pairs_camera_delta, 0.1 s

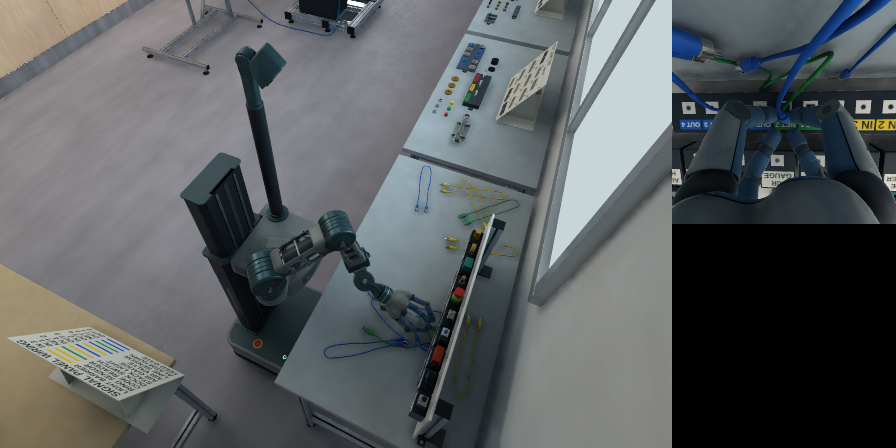R 312 337 1361, 83 55 -1, 53 -81 -25, 23, tips 0 -24 157, 23 0 157, 0 19 156, -19 0 155. Base. Camera 1385, -1 -59 -81

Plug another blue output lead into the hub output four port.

position x=+0 y=+0 z=+0 grip=-6 thumb thumb_x=+0 thumb_y=+4 thumb_z=+0 index index_x=-3 index_y=+0 index_z=+0 middle middle_x=+0 middle_y=-2 middle_z=+1 ring ring_x=+1 ring_y=+0 ring_z=+2 | base forward=+0 left=+0 turn_left=+0.0
